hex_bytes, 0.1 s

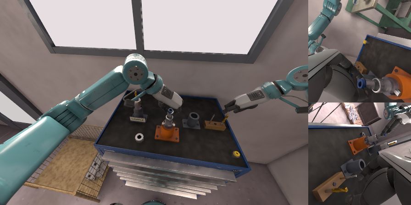R 353 344 328, -3 95 33, -100 0 -9, 24, tips 15 20 124, 15 74 125, 6 44 74. L 67 305 293, 12 93 34, -94 0 33, 10, tips 15 -30 124, 15 -64 125, 6 -45 63. Base. Camera 479, 0 66 75, 100 0 0

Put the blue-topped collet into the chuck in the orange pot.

800800800800800800C1980080080080080080080080080080C80281A800800800FFF800800800800800800800800800800800800
